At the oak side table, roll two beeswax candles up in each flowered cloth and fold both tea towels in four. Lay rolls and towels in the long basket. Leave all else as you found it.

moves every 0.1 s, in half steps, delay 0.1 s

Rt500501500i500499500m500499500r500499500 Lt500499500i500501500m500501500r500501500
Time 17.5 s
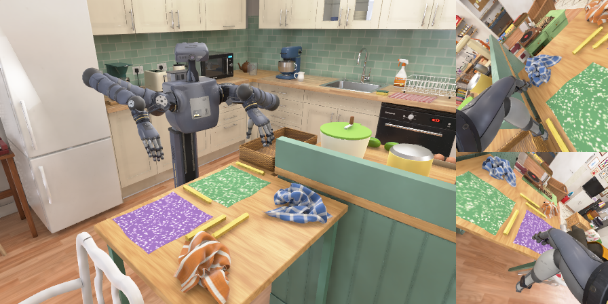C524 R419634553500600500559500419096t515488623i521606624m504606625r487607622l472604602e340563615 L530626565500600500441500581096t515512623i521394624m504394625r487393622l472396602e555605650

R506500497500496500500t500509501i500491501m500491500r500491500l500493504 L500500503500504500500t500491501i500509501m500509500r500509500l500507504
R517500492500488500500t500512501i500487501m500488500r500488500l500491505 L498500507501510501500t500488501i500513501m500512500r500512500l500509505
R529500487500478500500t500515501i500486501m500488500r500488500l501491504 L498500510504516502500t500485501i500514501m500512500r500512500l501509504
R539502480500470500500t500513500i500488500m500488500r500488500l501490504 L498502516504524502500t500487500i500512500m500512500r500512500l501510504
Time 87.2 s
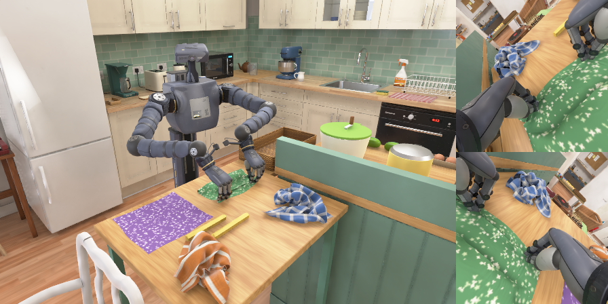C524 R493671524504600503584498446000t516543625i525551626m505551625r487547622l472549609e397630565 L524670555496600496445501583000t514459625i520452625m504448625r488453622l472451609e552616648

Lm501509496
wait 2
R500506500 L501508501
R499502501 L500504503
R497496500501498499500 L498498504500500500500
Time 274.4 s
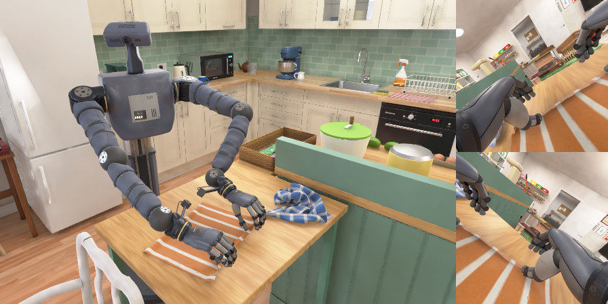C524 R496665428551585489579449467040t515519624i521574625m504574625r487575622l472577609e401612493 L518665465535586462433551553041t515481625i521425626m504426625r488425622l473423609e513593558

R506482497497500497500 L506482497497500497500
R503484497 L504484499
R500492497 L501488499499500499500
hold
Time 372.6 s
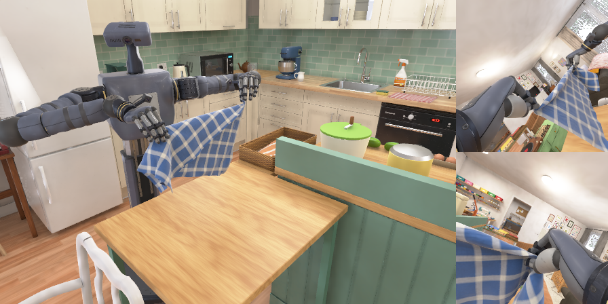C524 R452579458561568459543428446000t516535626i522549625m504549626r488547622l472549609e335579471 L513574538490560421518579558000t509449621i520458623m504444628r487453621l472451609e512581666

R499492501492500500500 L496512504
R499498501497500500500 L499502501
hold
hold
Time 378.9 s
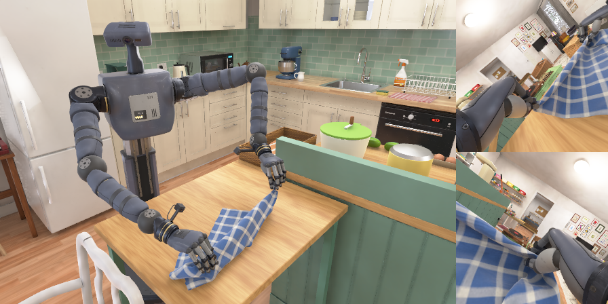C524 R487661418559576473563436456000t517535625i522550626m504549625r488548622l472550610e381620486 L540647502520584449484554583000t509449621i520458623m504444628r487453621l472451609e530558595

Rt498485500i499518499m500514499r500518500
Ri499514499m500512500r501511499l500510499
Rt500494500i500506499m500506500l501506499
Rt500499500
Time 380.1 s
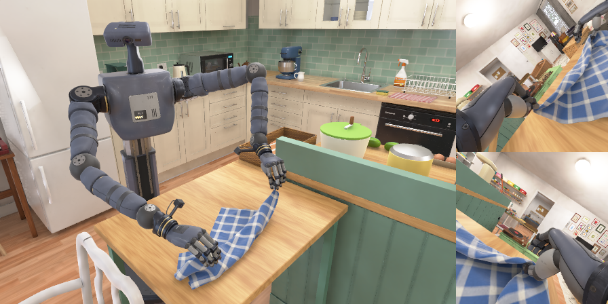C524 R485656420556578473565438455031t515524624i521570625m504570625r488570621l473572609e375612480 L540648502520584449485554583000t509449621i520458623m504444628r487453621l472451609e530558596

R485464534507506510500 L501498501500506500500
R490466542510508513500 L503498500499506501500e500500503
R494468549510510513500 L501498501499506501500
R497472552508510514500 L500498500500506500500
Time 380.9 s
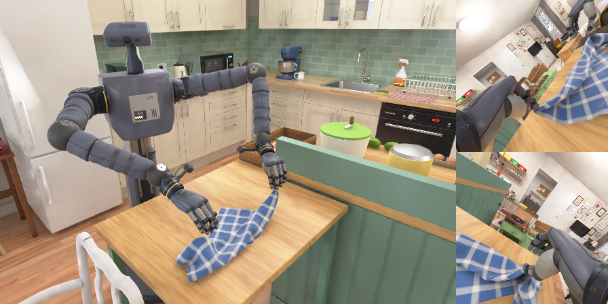C524 R483645442537590477565457437031t515524624i521570625m504570625r488570621l473572609e375581471 L540647502514584447492554584000t509449621i520458623m504444628r487453621l472451609e530559597

R510500560510514513500 L501500501500506500500
R512502560511514512500 L500500500500506500500
R514504558511514512500 L500500500500506500500
R514504558510514510500e543488517 L500498500500504500500e499498496
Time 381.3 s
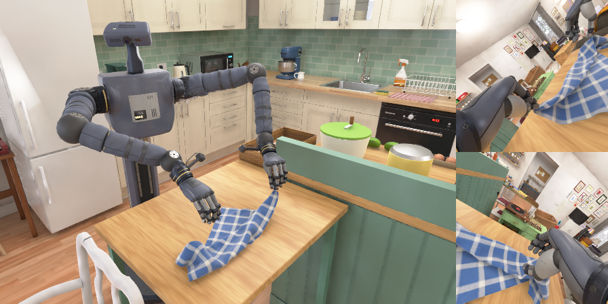C524 R485646454528594480562467429031t515524624i521570625m504570625r488570621l473572609e381578473 L540647502512584447495554584000t509449621i520458622m504444628r487453621l472451609e530559597

R514504558510514510500 L500498500499504501500e499498496
R515506557510516510500 L500498500499506501500e499498496
R517506559510516510500 L501500501501506501500
R517508559510516507500 L500498500501506501500
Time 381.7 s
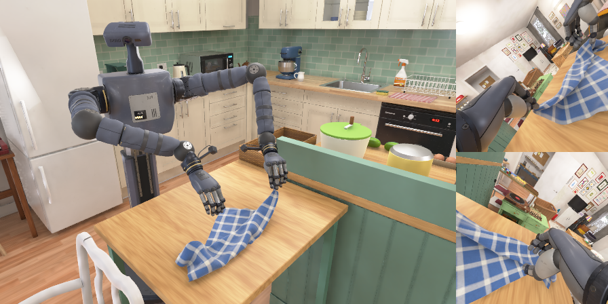C524 R488647466518597485555477419031t515524624i521570625m504570625r488570621l473572609e390576477 L540647502509584446498555584000t509449621i520458622m504444628r487453621l472451609e530559597

R517508556510516507500 L500498500500506500500
R515510554510514507500 L500500500500506500500
R514512556510514507500 L500500500499506501500
R511516556510516507500e536528527 L500498500499506501500e499498493
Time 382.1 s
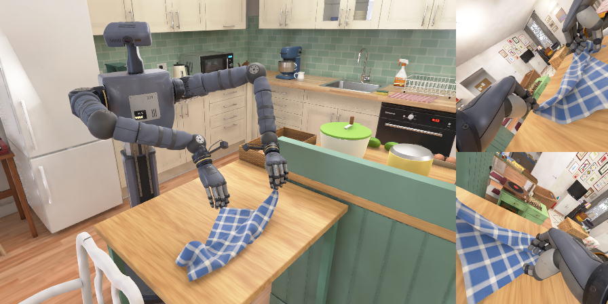C524 R492650481510599491545488411031t515524624i521570625m504570625r488570621l473572609e402579484 L541647502505584445502554584000t509449621i520458622m504444628r487453621l472451609e530559596

R511522553510514505500e528550526 L501498501500506500500e496494490
R510532548510514505500e523566528 L500500500500504500500
R507536543510512505500e518564527 L499500499501504501500
R506534536507510502500e518556527 L500498500501506501500
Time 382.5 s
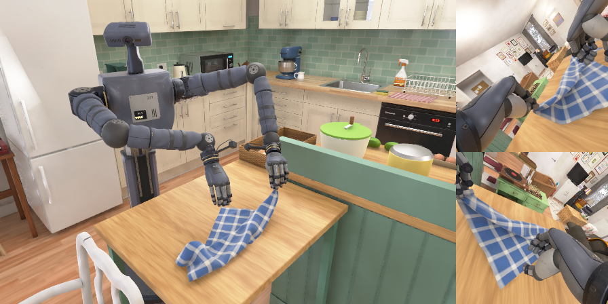C524 R494656492506600498535496406031t515524624i521570625m504570625r488570621l473572609e408592490 L541647502503584446505554584000t509449621i520459622m504444628r487453621l472451609e530558594

R506530527504508502500e512546524
R504522521504506502500e507534519 L500500500500502500500
R501512513503504500500e501520510
hold
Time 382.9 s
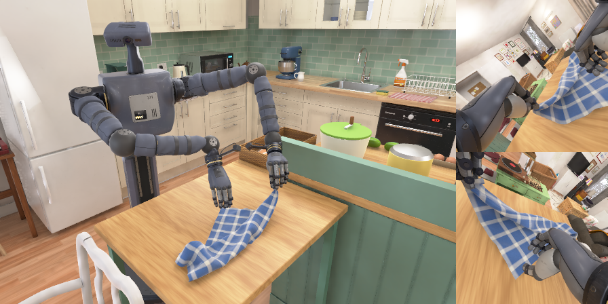C524 R495661497505600501531500405031t515524624i521570625m504570625r488570621l473572609e409599493 L541647502501584446506554584000t509449621i520459622m504444628r487453621l472451609e529558594

R500502500
hold
hold
R499502501
R499508501e497514503
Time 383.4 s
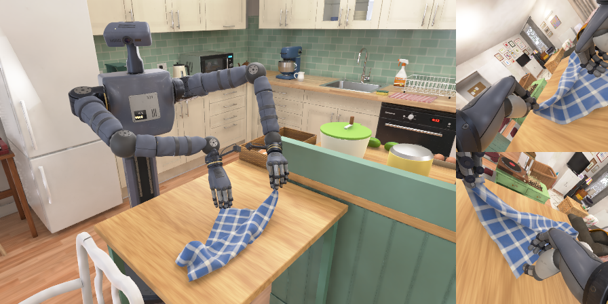C524 R495661497505600501530500405031t515524624i521570625m504570625r488570621l473572609e410600494 L541647502501584446507554584000t509449621i520459622m504444628r487453621l472451609e529558594

R497518503e491528505
R496524501e493536510
R497526503e494534511
R496524504e494528508
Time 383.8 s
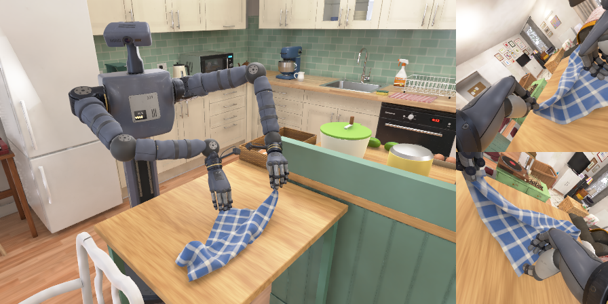C524 R495666497505600501530500405031t515524624i521570625m504570625r488570621l473572609e408607496 L541647502501584446507554584000t509449621i520459622m504444628r487453621l472451609e529558594

R496518504e496520507
R499514501
R499510501
hold
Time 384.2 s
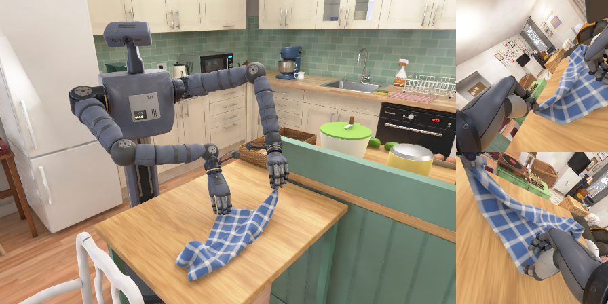C524 R494670498505600501530500405031t515524624i521570625m504570625r488570621l473572609e407610497 L541647502501584446506554584000t509449621i520459622m504444628r487453621l472451609e529558594

hold
hold
R500502500
R500504500
R500506500
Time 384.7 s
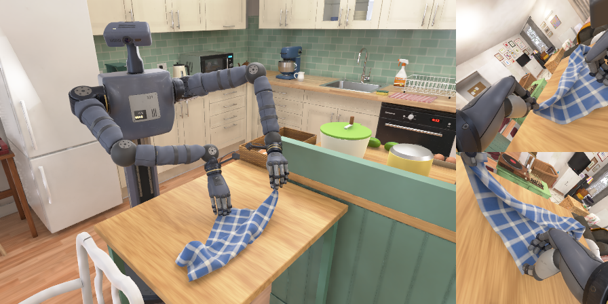C524 R494670498505600501530499405031t515524624i521570625m504570625r488570621l473572609e407610497 L541647502501584446507554584000t509449621i520459622m504444628r487453621l472451609e529558594

R500508500
R500508500501500501500
hold
Rt501501500m500500501
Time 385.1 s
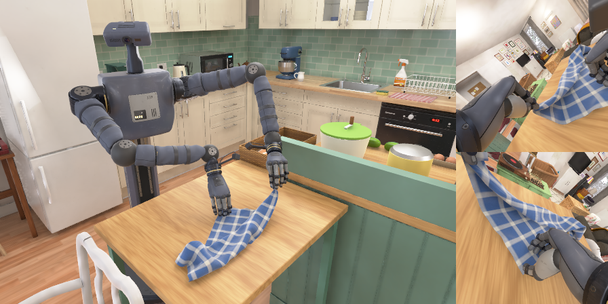C524 R494671498505600502530500405031t515524624i521570625m504570625r488570621l473572609e408610497 L540647502502584445507554584000t509449621i520459622m504444628r487453621l472451609e529558594

hold
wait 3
Rt501505500i500496500m500496501r500495500l500495500
R499508499t500505500
R500508497t500505500m500495500r500495500l500495500
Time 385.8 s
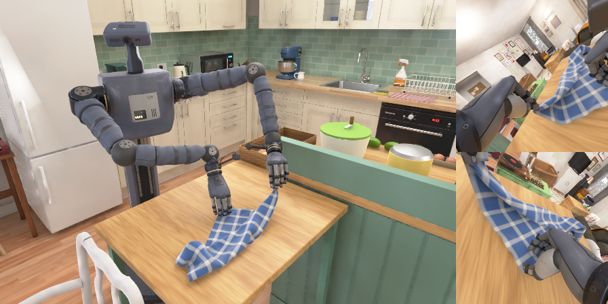C524 R494671498505600501530500405024t515527624i521567625m504566625r488566622l472568609e408610497 L541647502501584446507554584000t509449621i520459622m504444628r487453621l472451609e529558594

R500510497t500505500i500496500m500495500r500495500l500495500
R500508497m500496500r500495500l500495500
R499508496t500505500i500496501m500496501r500495500l500495500
Rt500505500i500496501m500496501r500495500l500495500
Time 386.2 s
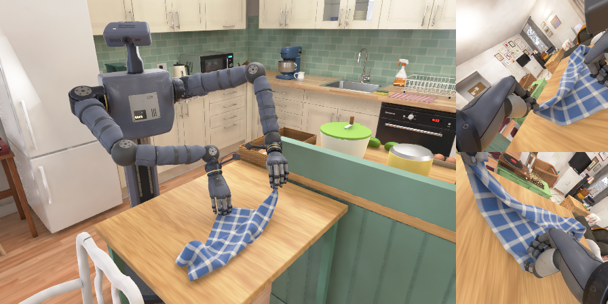C524 R495671498505600502531500405017t515530625i521563625m504561625r488561622l472563609e408610497 L541647502502584446507554584000t509449621i520459622m504444628r487453621l472451609e529558594

R500508494t500505500i500495500m500496500r500495500l500495500
R500508494t500505500i500493499m500495500r500495500l500495500
R499508496t500506499i500493499m500495500r500495500l500495500
R499508496t500506500r500495500l500494500
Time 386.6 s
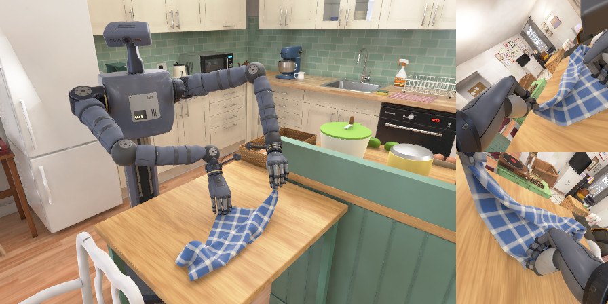C524 R495671497505600502531500405004t515536625i521555625m504555625r488554622l472556609e408610497 L541647502501584446507554584000t509449621i520459622m504444628r487453621l472451609e529558594

R500506494t500506500i500495500m500496500r500495500l500494500
R500506494i500496500m500496500r500495500l501495500
R500508494t500507499i500495500m500495500r500496500
Rt500503499i500494499m500494500
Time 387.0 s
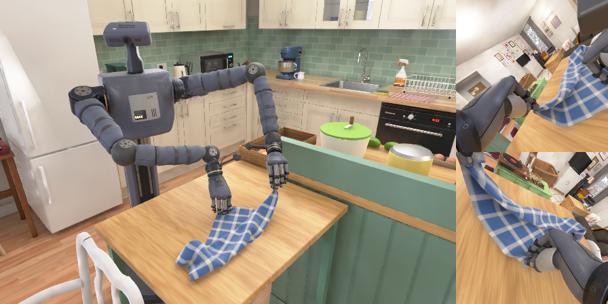C524 R495670496505600502530500405000t515537626i521552626m504552626r488548622l473550610e408610497 L541647502502584446507554584000t509449621i520459622m504444628r487453621l472451609e529558594

R499508496t500512497i499496499m500498499
Rt501524492i498490496m501495497
Rt503535485i498485493m501493495
R497506497t503535484i498483492m501491495
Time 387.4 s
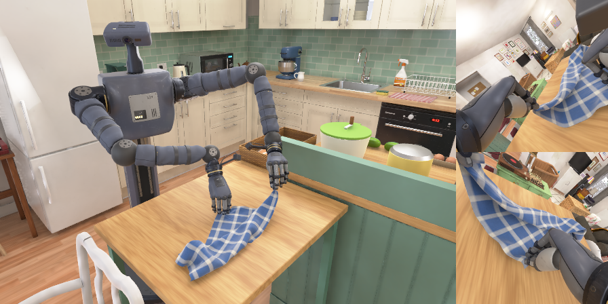C524 R495670496505600502531500405000t515538626i520551626m504551626r488547622l473549609e408610497 L541647502501584446507554584000t509449621i520459622m504444628r487453621l472451609e529558594

hold
hold
R499506499i495485493
hold
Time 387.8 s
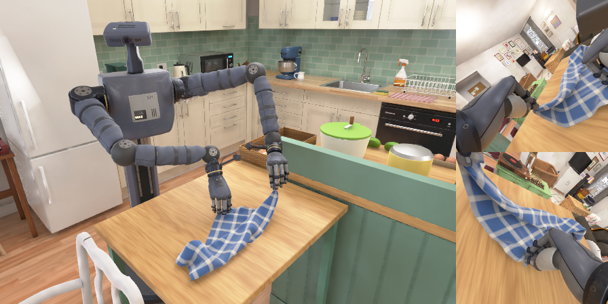C524 R495670496505600502530500405000t516540625i525549625m504551626r488547622l473549609e408610497 L541647502501584446507554584000t509449621i520459622m504444628r487453621l472451609e529558594

R499496499499498499500 L500496503
R499480499494494497500 L496488507
R499456499489488497500t503531486 L491480514501500501500
R497436500486482494500i493488494 L487470521503498503500e495468524
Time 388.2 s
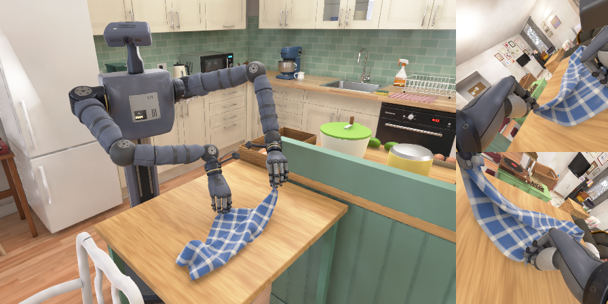C524 R495667496506600499534497406000t515543625i527548625m504551626r488547622l473549609e407609496 L540645503501584446506554584000t509449621i520459622m504444628r487453621l472451609e529557595

R496428501485478492500 L485466525506496503500
R496428501483478491500 L487464524
R497432500483478491500e483462470 L489466524504498502500
R497436500485478490500m501489495e480462470 L489468524504496502500
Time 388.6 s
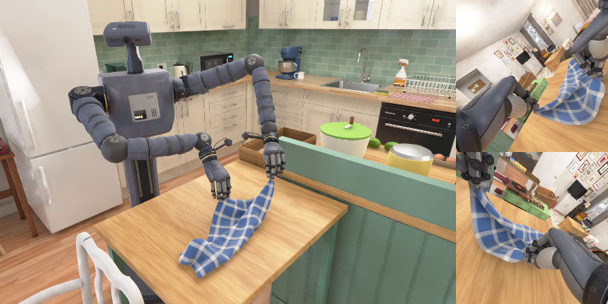C524 R495650495514598487550481415000t514544625i526547625m503552626r488547622l473549609e402600488 L537637509501586449503551586000t509449621i520459622m504444628r487453621l472451609e528548604

R499440501485478490500e477468472 L488468525503496503500
R496442501486478488500i493488495e475472474 L488466525503498503500
R496444501486478488500e472472474 L488466525503498503500
R494446500485478487500e472474477 L488466525503496500500
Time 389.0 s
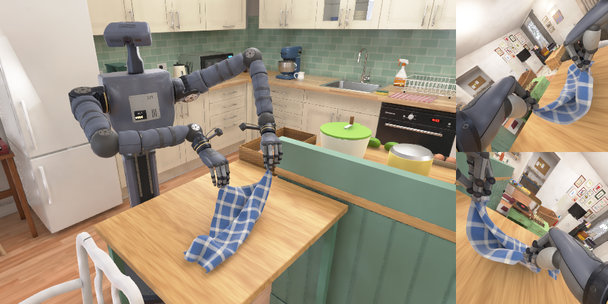C524 R494636495525594479561467428000t515550623i525546624m502552627r488547622l473549609e397594482 L535629515501587451500549587000t509449621i520459622m504444628r487453621l472451609e526543612

R496450501486478485500 L488466525503496500500
R496452501488478487500 L488468525503496503500
R494458500488480487500 L489470524503496503500
R494464500490482487500 L491472522501496501500
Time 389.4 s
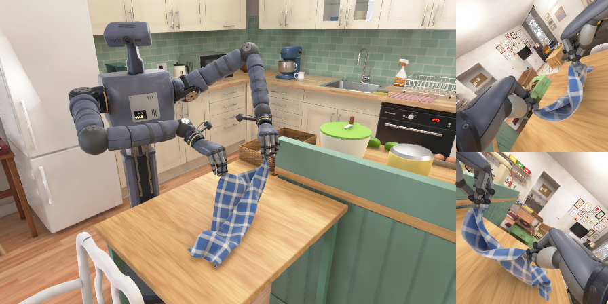C524 R494626495537589475567455441000t515551623i525546624m502552627r488547622l473549609e392590479 L533623520502588452497548588000t509449621i520459622m504444628r487453621l472451609e524539619

R497474500493484490500 L492478518
R497482500493488493500 L495484513500498500500
R497490500496492496500 L498490507501498501500
R500496500e497492497 L500496503e494490497
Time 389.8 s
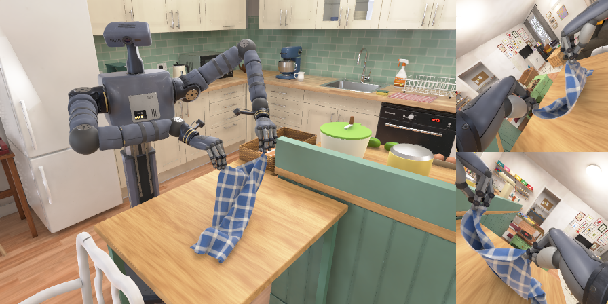C524 R494621495546585474570447451000t515551623i525546624m502552627r488547622l473549609e386589476 L532619524502588452495548588000t509449621i520459622m504444628r487453621l472451609e521535625

hold
R500500500
hold
hold
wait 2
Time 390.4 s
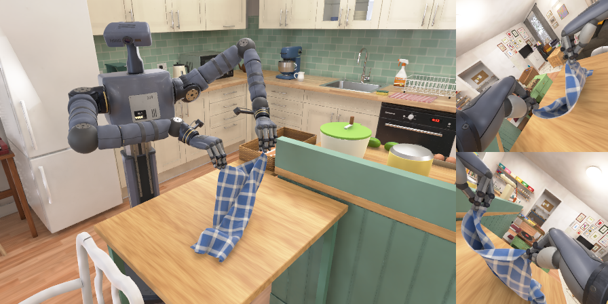C524 R494621495546585474570447452000t515551623i525546624m502552627r488547622l473549609e386588475 L532618524502588453495547588000t509449621i520459622m504444628r487453621l472451609e520534625

hold
L500498503
L504496507500498500500e501508518
L507496513e503520533
L509494519500496500500e503528544
L512494522501494501500e504540557
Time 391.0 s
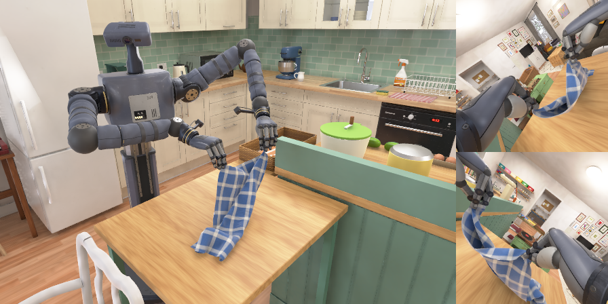C524 R494621495546585474570447452000t515551623i525546624m502552627r488547622l473549609e386588475 L533618526503588453494547588000t509449621i520459622m504444628r487453621l472451609e520538631

L511494520501496501500e505554564
L511496517501496501500e505570561
L508498512499494501500
L505498506499494501500
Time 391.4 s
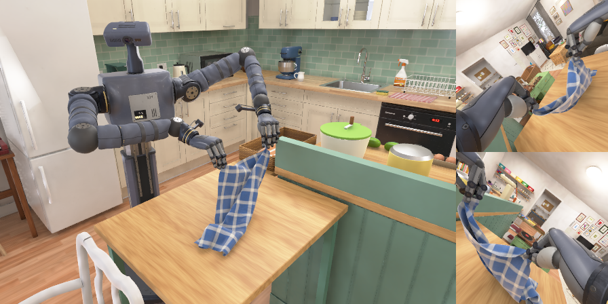C524 R494621495546585474570447452000t515551623i525546624m502552627r488547622l473549609e386588475 L536617530504589454490547588000t509449621i520459622m504444628r487453621l472451609e522553645

L500498497499496501500e505596537
L498496486499494499500e508622529
L492492474496494498500e510614505
L492490469e509600486
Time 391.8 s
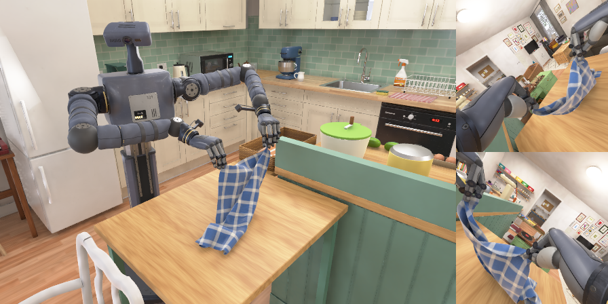C524 R494621495546585474570447452000t515551623i525546624m502552627r488547622l473549609e386587475 L535616528506588452486548587000t509449621i520459622m504444628r487453621l472451609e523575650

L488486464497496497500e508596473
L486480459496496496500e508584465
L486480461496496498500
L487476466496496498500
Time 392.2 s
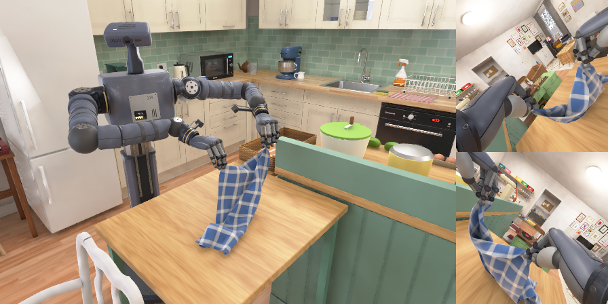C524 R494621495546585474570447452000t515551623i525546624m502552627r488547622l473549609e386588475 L533613521508587450484550585000t509449621i520459622m504444628r487453621l472451609e525591645

L487478471497498497500
L491484479497498497500
L493490487
Lt509480490
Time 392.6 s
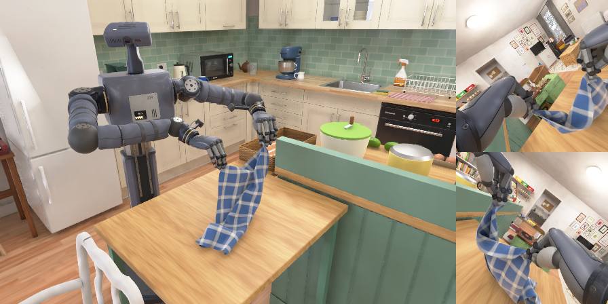C524 R494621495546585474570447452000t515551623i525546624m502552627r488547622l473549609e386588475 L531609514511585449483553583000t509449621i520459622m504444628r487453621l472451609e526601636

L500498500
hold
hold
hold
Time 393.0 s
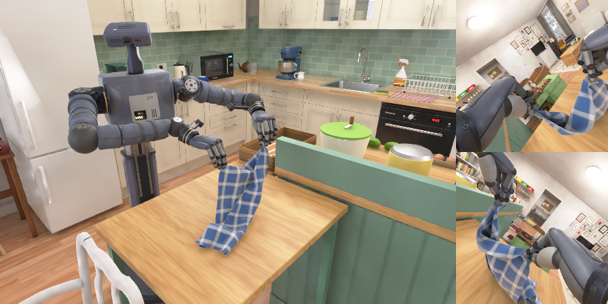C524 R494621495546585474570447452000t515551623i525546624m502552627r488547622l473549609e386588475 L530608514511585448483553583000t509449621i520459622m504444628r487453621l472451609e526601636

hold
R495488489499498499500 L490490498497498500500
R487474477500494497500 L477480497496496501500
R477460464500490497500 L463468493496494501500
R470450457499488496500e441466478 L455458490496492501500
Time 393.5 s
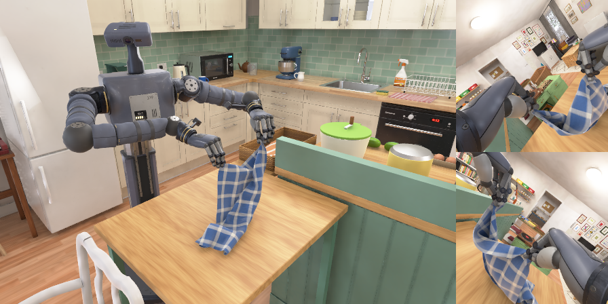C524 R492617492548584476571447454000t515551623i525546624m502552627r488547622l473549609e382586474 L527605513511584447481554582000t509449621i520459622m504444628r487453621l472451609e526602635

R467444454499488496500e437456480 L452452490494492500500
R469444455497488497500 L454454492494492500500
R470444457497488497500 L456454494496492501500
R469444458499488496500 L456454494496492501500
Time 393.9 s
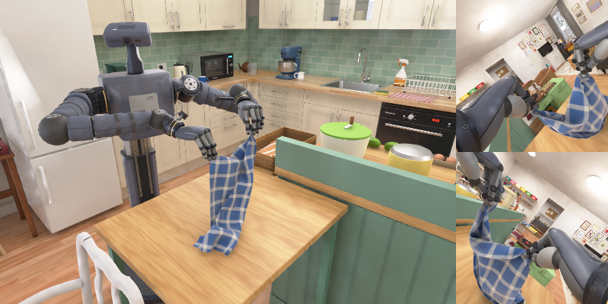C524 R484603481553582479574443463000t515551623i525546624m502552627r488547622l473549609e365576470 L516594511514582444475558578000t509449621i520459622m504444628r487453621l472451609e527607624

R467444459499488496500 L455454493497492500500
R464442459499490496500e442454500 L453452494496492498500
R464440459499490496500e442452503 L455452496496492498500
R467440462500490497500 L458454499496494501500
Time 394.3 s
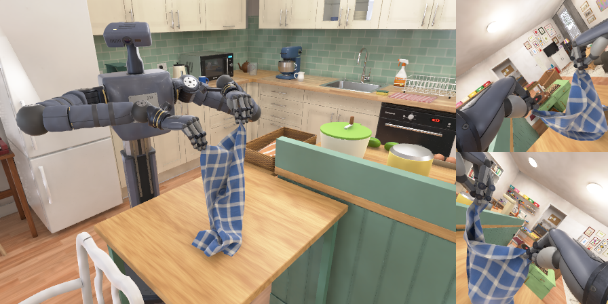C524 R477590472557580483574441470000t515551623i525546624m502552627r488547622l473549609e352567469 L506583510518580443470560574000t509449621i520459622m504444628r487453621l472451609e528607610

R469442464499492499500 L458454499497494500500
R467442465497492497500 L458452499497494500500
R466442464499492496500 L458450499497494500500
R464440465500494497500t503522489 L458452502499494499500
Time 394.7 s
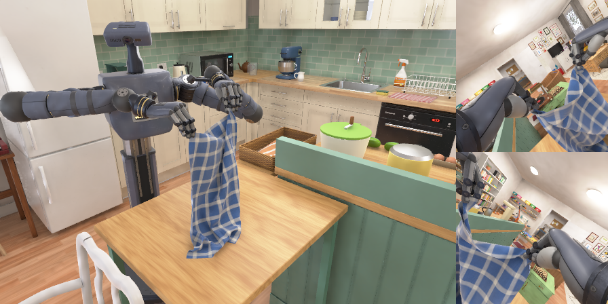C524 R470579465560579485575439475000t515551623i525546624m502552627r488547622l473549609e344560471 L498574510520578442467562571000t509449621i520459622m504444628r487453621l472451609e528604598

R463440469500494497500 L458450502499494499500
R461440476499494496500e460452524 L459450503497494500500
R458440482499496496500e458462523 L459450503497494500500e492442436
R452440487499496499500e458484517 L459450503499494499500e496422455
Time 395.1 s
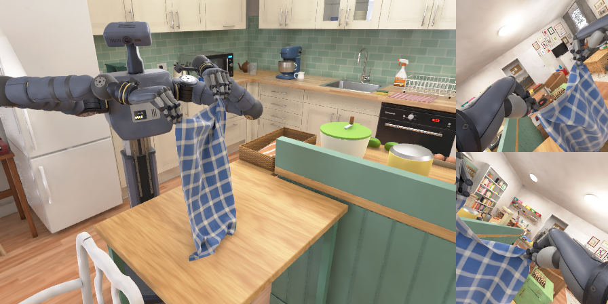C524 R461564459563577487574436479000t515551623i525546624m502552627r488547622l473549609e333548477 L488561511524577441464563568000t509449621i520459622m504444628r487453621l472451609e525592578

R448442491499494499500e459502512 L457450504499496499500e499410470
R448444494e479506506 L459450506497496500500e495406480
R448444500500496497500e463514510 L460448507497494500500e492404483
R446446504500496497500e461514512 L462448506499496499500e486404488
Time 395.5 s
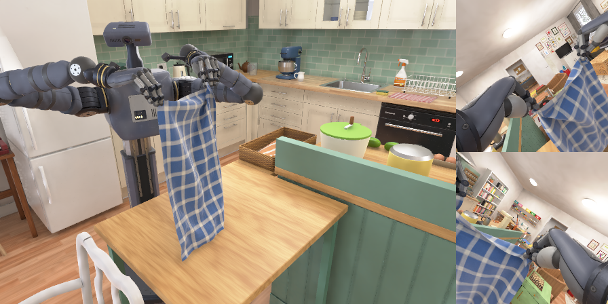C524 R451552457564576489574435481000t515551623i525546624m502552627r488547622l473549609e326549479 L480552512527576441462565566000t509449621i520459622m504444628r487453621l472451609e525576574

R445448505500496497500e463510513 L460450507499496499500e482406495
R445448505 L462450509497496497500e476414495
R449452507499498499500 L464452509497496497500e477420502
R456456509 L470458509e479430509
